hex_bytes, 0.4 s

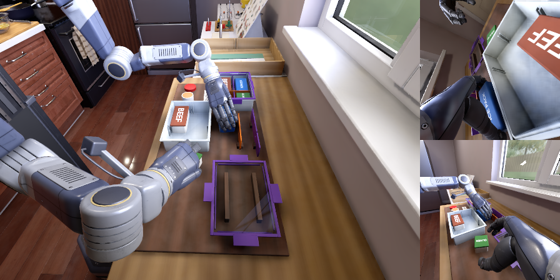R -96 367 295, -24 79 57, 76 -21 62, 61, tips 15 9 125, 24 85 125, 6 85 126, -10 40 66, -21 39 60. L 39 464 578, 40 92 4, -7 -1 100, 96, tips 16 16 120, 21 -114 119, 4 -111 122, -12 -111 120, -28 -106 101. Base. Camera 513, -2 71 70, 100 3 0

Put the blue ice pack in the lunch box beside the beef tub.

8008008008008008005D980080080080080080080080080080080080080080080075C80852D82580F8100007E57FD80080081080A8008008008008117FF800800800800800800
